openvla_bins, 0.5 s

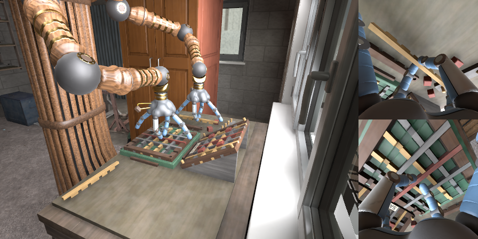R -82 71 1029, 0 92 38, 40 -35 85, 16, tips 0 -17 178, 141 0 160, -1 18 179, -141 0 160. L 111 -10 1262, 1 92 38, 47 -34 82, 5, tips 0 12 178, 140 0 163, 0 -13 178, -140 0 161. Base. Camera 531, -1 -93 -38

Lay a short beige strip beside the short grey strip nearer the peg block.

90 133 83 127 73 105 21 128 128 128 131 128 126 129 128 128 125 128 126 79 126 71 127 125 126 0 128 128 128 128 128 128 128 128 128 128 128 128 128 128 128
